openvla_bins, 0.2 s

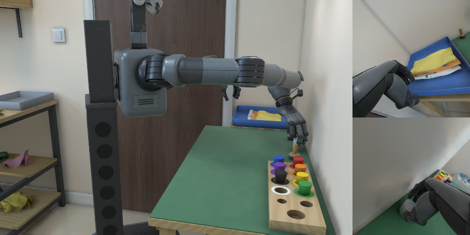R 472 83 1258, 16 95 27, 12 26 -96, 35, tips 17 21 124, 26 73 124, 6 73 124, -13 40 66. L 292 -108 1711, 17 94 29, -96 22 -17, 37, tips 17 -20 124, 26 -73 125, 6 -73 125, -15 -73 121. Base. Camera 1220, -1 -97 -26

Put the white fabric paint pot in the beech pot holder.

128 128 128 128 128 128 71 128 131 128 128 126 128 128 125 128 128 128 128 128 128 128 128 128 128 98 128 128 128 128 128 128 128 128 128 128 128 128 128 128 128
